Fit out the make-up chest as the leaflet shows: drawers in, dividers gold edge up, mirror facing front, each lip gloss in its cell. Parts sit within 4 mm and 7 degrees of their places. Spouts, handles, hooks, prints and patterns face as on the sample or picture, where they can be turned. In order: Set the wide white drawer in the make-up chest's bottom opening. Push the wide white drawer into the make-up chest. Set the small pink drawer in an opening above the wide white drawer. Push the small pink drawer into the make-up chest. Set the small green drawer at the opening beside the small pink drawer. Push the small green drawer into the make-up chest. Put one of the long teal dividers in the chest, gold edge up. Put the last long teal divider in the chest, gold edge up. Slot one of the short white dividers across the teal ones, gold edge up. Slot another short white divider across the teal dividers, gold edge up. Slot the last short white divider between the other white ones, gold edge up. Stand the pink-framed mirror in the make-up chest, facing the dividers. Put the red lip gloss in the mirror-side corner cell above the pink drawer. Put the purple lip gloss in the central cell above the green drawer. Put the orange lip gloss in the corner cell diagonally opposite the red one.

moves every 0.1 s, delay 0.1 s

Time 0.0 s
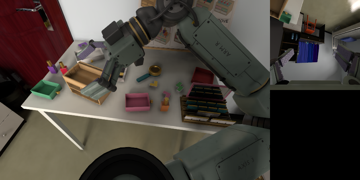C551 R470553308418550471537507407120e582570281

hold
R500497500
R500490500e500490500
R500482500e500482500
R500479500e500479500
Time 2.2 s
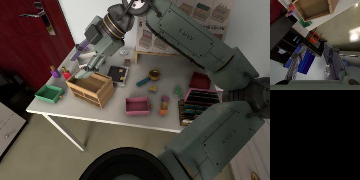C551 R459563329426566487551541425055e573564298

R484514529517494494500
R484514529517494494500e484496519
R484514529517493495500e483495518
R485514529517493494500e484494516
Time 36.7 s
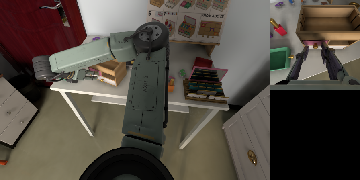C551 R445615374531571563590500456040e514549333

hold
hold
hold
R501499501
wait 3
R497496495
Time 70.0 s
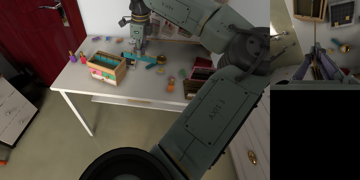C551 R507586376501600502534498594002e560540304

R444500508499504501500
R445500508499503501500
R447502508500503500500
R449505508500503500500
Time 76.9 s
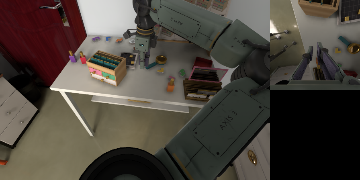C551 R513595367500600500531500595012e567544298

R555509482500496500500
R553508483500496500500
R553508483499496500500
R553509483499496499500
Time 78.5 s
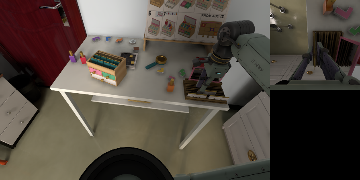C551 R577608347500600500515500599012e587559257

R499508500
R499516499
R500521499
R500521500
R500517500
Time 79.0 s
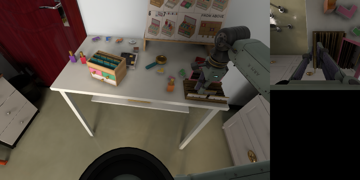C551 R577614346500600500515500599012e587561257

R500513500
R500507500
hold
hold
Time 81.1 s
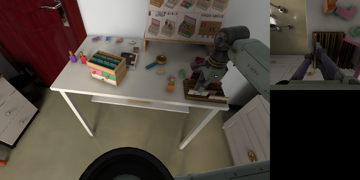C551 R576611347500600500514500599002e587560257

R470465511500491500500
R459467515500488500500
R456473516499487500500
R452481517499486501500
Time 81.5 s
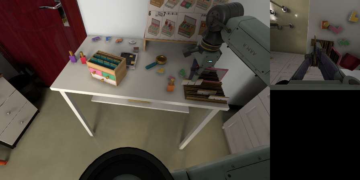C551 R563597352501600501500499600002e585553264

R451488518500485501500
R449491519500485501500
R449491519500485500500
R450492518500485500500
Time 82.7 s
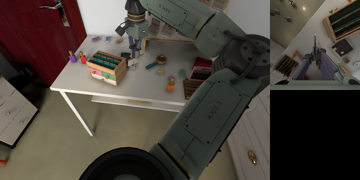C551 R503585374500600499442501581002e560545307

R449497518501485500500
R449499519501485500500
R449500519501485501500
R450502518501485501500
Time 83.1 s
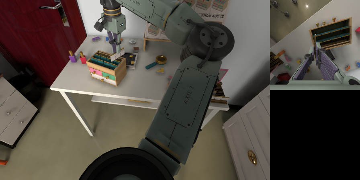C551 R478584383501600500423501564002e543544320

R453504517500486500500
R459507515500488500500
R467510512501490500500
R478510509501493500500
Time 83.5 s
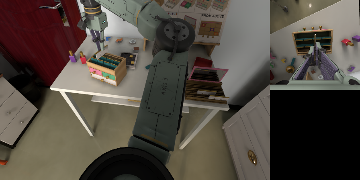C551 R460586389501600499413501549002e526545329

R486507506501495501500
R493504503
hold
hold
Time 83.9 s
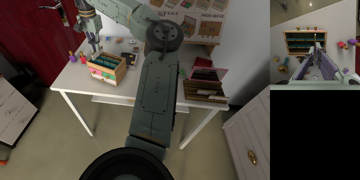C551 R455588391500600501410500543002e520547331

hold
hold
hold
R500500501
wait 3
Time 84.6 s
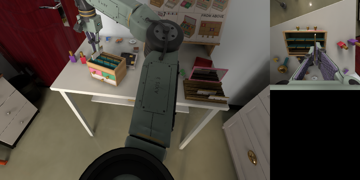C551 R455588391500600501410499544002e520547331

R500501500499500498500
R499503500
R499504500499500498500
R500504500499500498500
R500504500
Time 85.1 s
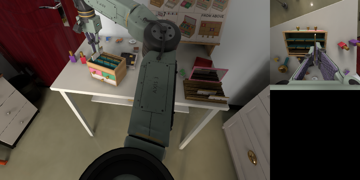C551 R454589391502600499410502544002e518548332

R500504499
R500504499
R500504500
hold
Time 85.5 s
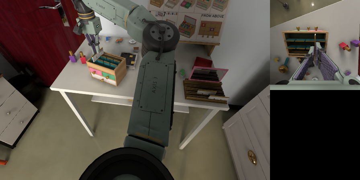C551 R454591391503600499410503543002e518548332

hold
hold
R500505500
R500510500
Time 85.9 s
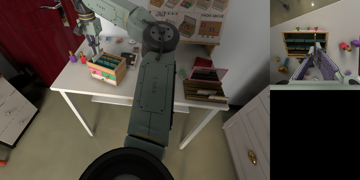C551 R454592391503600499410503543002e518549332

R500513500
R500512500
R501509500
R501507500
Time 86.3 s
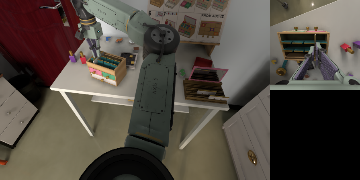C551 R454597391503600499410503543002e519551333

hold
hold
hold
R500500500500500500510
R500500500500500500503
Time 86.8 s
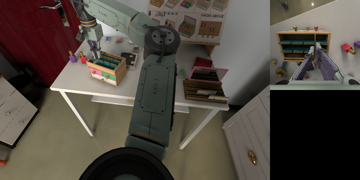C551 R455598391503600499410503543002e519552333

hold
hold
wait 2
R503493499500501500500
R509486497500502500505
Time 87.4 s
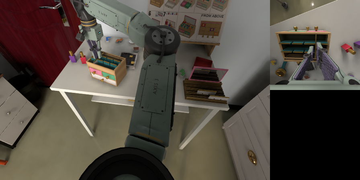C551 R455598391503600499410503543008e519552333

R522482493500505500500
R534485489500509500500
R545491486500512500500
R550496484500512500500
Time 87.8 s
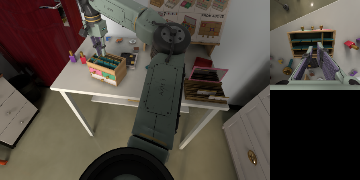C551 R463592389503600499413503550013e527548330

R551499483500512500500
R552500483500513500500
R552502483500513500500
R551503483500513500500
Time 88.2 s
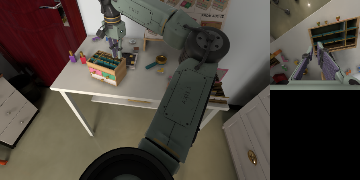C551 R484591382503600500424502565013e546547320

R553505483500513500500
R552507483499513500500
R551508484499513500500
R551508484500513500500
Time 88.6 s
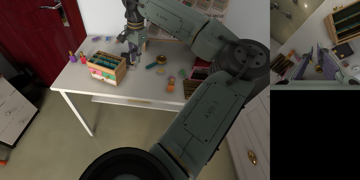C551 R505593375502600500437502578013e562548307

R551508484500512500500
R552508483500512500500
R551508483500513500500
R551508483500513500500
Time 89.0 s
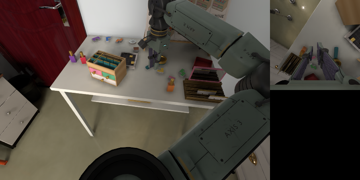C551 R527596368501600500452501588013e573551293

R551508484500513500500
R552508483500513500500
R552508483500512500500
R551508483500512500500
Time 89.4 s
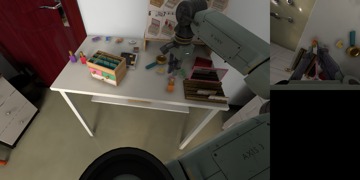C551 R545599362501600500467500594013e581554278

R552509483500513500500
R552509483500513500500
R552509483500513500500
R551508484500513500500
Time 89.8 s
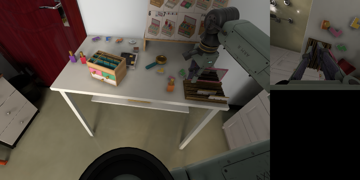C551 R569603353500600500487500599013e585556266

R550508484500512500500
R546508485500511500500
R541508487500510499500
R533506490500508499500
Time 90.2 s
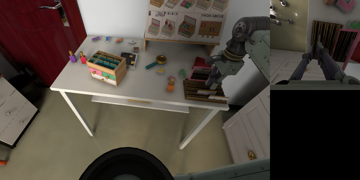C551 R590606347499600500505500600013e587559257

R525504492500506499500
R516502494500504500500
R508501497
hold
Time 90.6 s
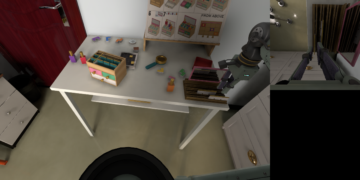C551 R600608343500600500513500599013e587560255

hold
hold
R500508500
R500517500
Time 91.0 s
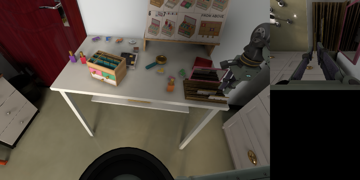C551 R602608343500600500514500599013e587560254

R500522500
R500520500
R500517500
R500513500
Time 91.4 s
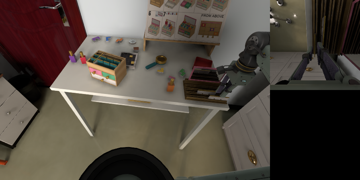C551 R602616343500600500514500599013e588564254

R499507500
hold
R500500500
R500500501500501500487
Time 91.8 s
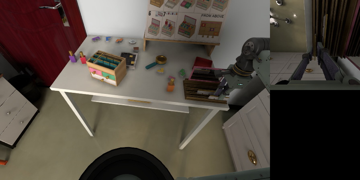C551 R601620343500600500514500599013e588565254

hold
R500500500
hold
hold
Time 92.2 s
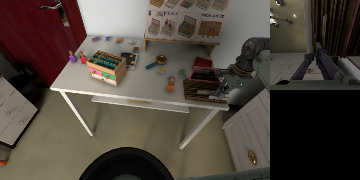C551 R602620343500600500515500599003e588565254

hold
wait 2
R500491500
R499482500
R496473501500499500500
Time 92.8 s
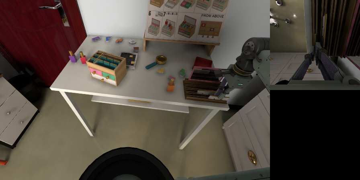C551 R602619343500600500515500599002e588565254

R491470503500497500500
R476471507500493500500
R461475512499489500500
R451479515499486500500
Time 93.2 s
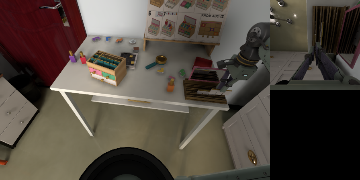C551 R597607344500600501510499599002e587559255

R449482516500485500500
R449484515500486500500
R449484515500486501500
R448485516500485501500
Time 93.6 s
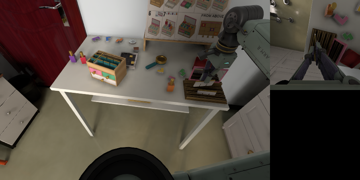C551 R577599350501600500490500600002e585554262

R449487517500485501500
R448490516500486500500
R447491516500486500500
R446492517500485500500
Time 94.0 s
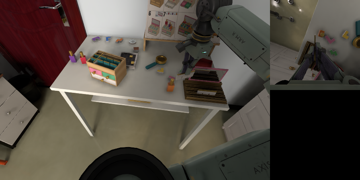C551 R555594357500600500470500595002e582551273

R448493516500485501500
R447492516500485501500
R447492516500485501500
R446492517500485500500
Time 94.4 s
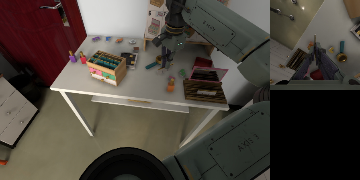C551 R533590364500600500450500587002e576548287

R447493516501485500500
R446492517501485500500
R447492516500485501500
R447493516500485501500
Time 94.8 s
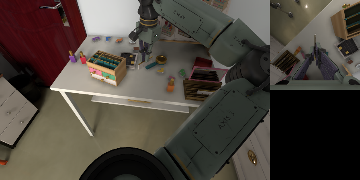C551 R511587371501600500432500574002e565546302

R446493516501485500500
R448496516501485500500
R451500515500486500500
R459506513500489501500
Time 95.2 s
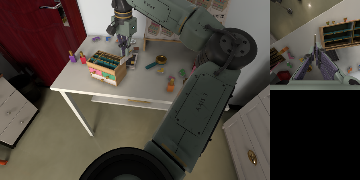C551 R489584378500600500418501557002e550545316

R466509511501491501500
R476509508501493500500
R484507505501495500500
R492504502
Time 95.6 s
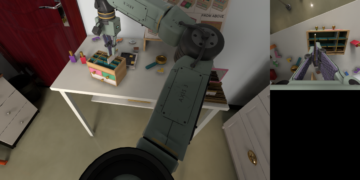C551 R474587382500600500411500546002e539546323

hold
R500500500
hold
hold
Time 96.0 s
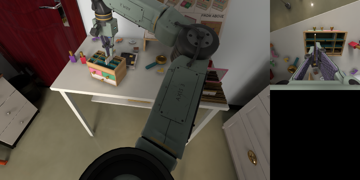C551 R472588383500600500410500544002e538547324

R500502500499500499500
R500503500498500498500
R500504500
R500504500
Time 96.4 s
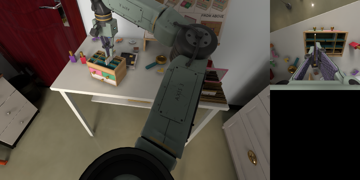C551 R472589383501600499410501544002e537547325

R500505500500500499500
R500504500
R500504500
R501503500
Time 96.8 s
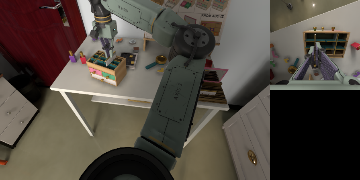C551 R472591383503600498410503544002e537547325

R500502500
hold
hold
hold
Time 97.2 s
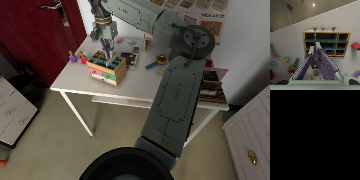C551 R472592383503600498410503544002e537548325

R500505500
R500510500
R501513500
R500512500
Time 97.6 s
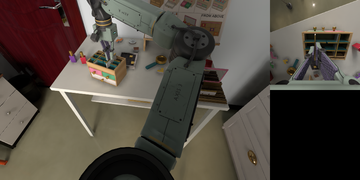C551 R472594383503600498410503544002e537549325

R500509500
R500507500
hold
hold
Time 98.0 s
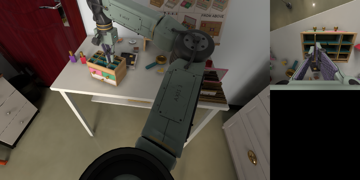C551 R472598383503600498410503544002e538551326

hold
hold
hold
R500500500500500500510
R500500500500500500503
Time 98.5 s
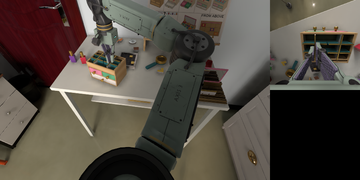C551 R472598383503600498410503544002e538551326

hold
hold
hold
hold
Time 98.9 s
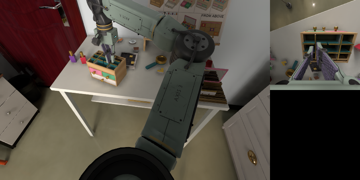C551 R472598383503600499410503544008e538551326

hold
R503493499500501500500
R509486498500503500505
R523482495500507500500
R536485491500511500500
R547492488501514500500
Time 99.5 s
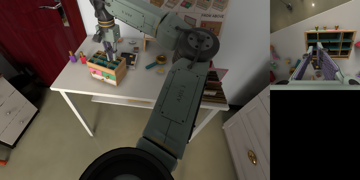C551 R476593382502600498412503548013e541549323

R551499486501515500500
R554504485500516500500
R552506486499516501500
R552508487500516500500
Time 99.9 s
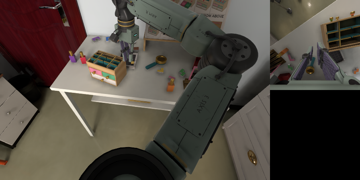C551 R494592377502600500423502563013e556548312

R554509486500517500500
R553508486500517500500
R553508486500516500500
R554508486500516500500
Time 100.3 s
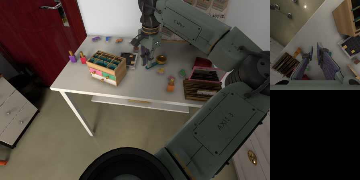C551 R516595371501600499440501580013e569550298

R552509486500516500500
R554509486500517500500
R553508486500516499500
R553508486500516500500
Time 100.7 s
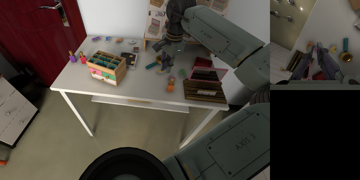C551 R541599365500600500462500593013e578552284

R552509487500516500500
R553510487500516500500
R554511486500516500500
R550511487500515500500
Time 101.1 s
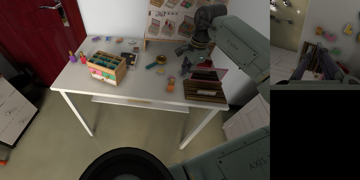C551 R563603359500600500485500599013e583555272

R548511487500515499500
R542509489500513499500
R535507491500511500500
R525505494500508500500
